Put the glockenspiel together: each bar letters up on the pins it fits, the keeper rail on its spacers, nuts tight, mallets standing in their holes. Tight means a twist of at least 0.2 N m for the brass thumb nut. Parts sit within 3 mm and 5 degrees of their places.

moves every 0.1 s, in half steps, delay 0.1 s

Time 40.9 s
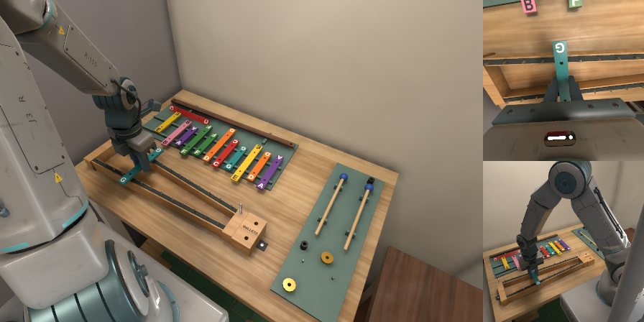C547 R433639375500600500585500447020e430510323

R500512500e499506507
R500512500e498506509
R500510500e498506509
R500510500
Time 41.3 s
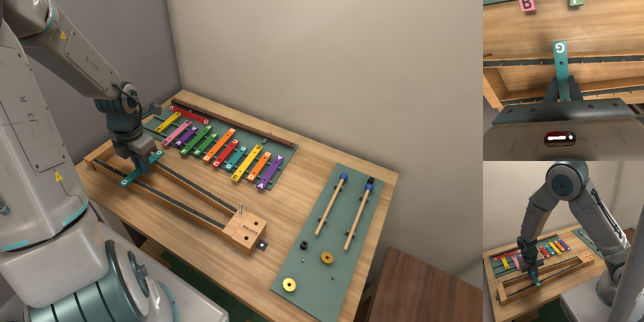C547 R433642376500600500585500447020e429511325

R501510499
hold
hold
R500500500
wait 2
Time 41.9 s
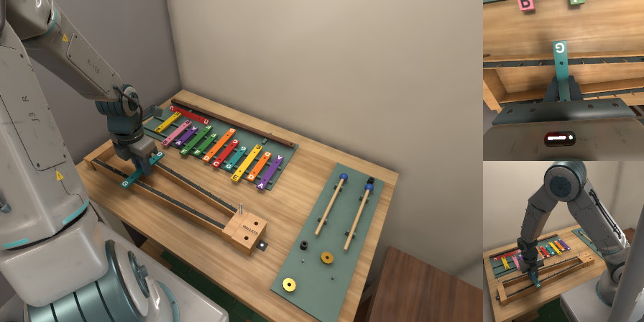C547 R432643376500600500585500447020e429512326

hold
R500500500500500500510
R500500500500500500504
hold
hold
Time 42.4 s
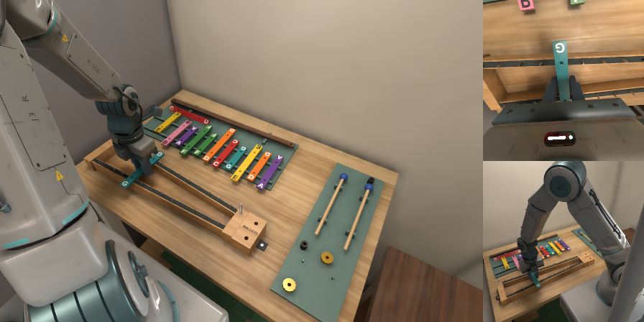C547 R432643376500600500585500447024e429512326

R500498500
R501490499
R503478503
R507460519
R514452542500500500504
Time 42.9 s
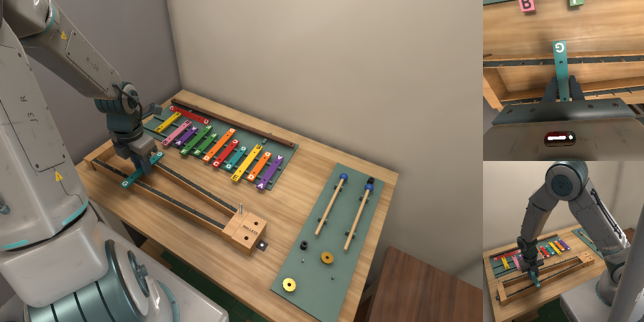C547 R433641376500600500585500447024e429511324

R525468574
R532488599500498500500
R537500611500496500500
R537502611500496500500
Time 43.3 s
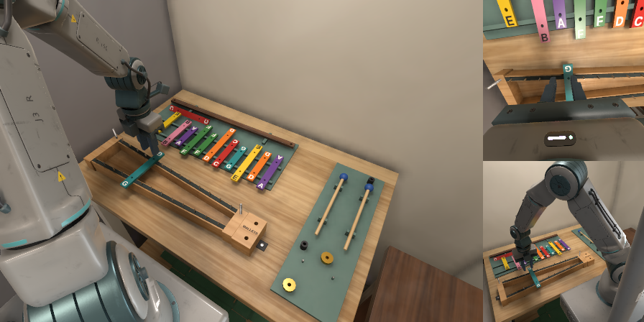C547 R437634390500600500585500448028e431513328

R535502607
R534506600500498500500
R525516579
R518526554
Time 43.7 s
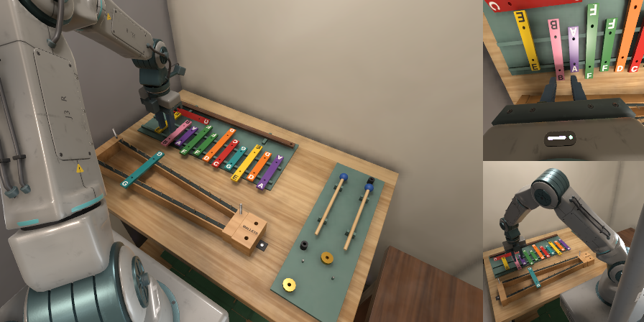C547 R445634413500600499586499450028e434524343

R508530526e499530526
R503524508e496516513
R500514500e499506504
R501506499501500501500e499502501
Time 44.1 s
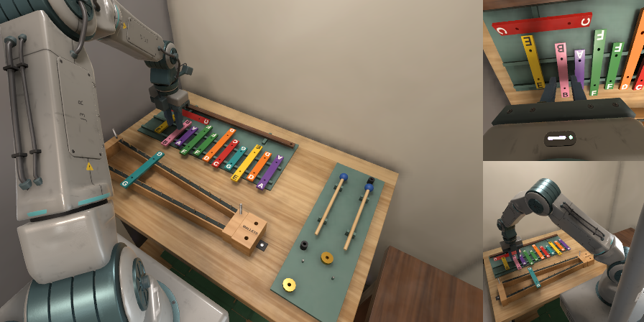C547 R447640421500600499586499450028e435531350

Re499500499
hold
hold
R500502500
